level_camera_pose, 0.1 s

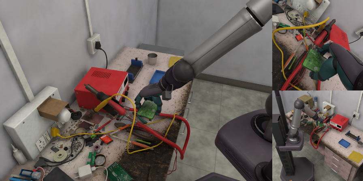R 45 580 577, 0 100 -2, -92 1 40, 57, tips 15 10 125, 24 84 125, 7 81 125, -10 41 63, -22 39 57. Camera 721, -1 64 77, 100 1 0
R511645394500600498408501540057t500500500i500500500m500500500r500500500l500500500

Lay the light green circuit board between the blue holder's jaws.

R511644406502600499408502540042t500502500i500499500m500499500l501500500
